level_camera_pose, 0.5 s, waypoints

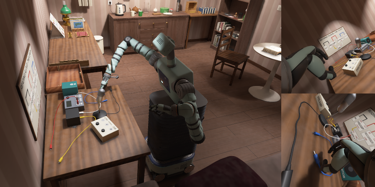R -290 956 1482, -27 96 -7, -31 -16 -94, 14, tips 14 21 91, 15 58 91, 5 37 62. L 100 734 917, -59 76 28, 80 59 9, 15, tips 14 -20 91, 14 -59 92, 5 -37 62. Base. Camera 998, 2 55 83, 100 -4 0
R428739621473596493469484406014t500500500i500500500m500500500 L525684479441576528580559509015t500500500i500500500m500500500 B500500500

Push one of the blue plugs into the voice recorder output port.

R424738624522594475443491418015 Lt499501500
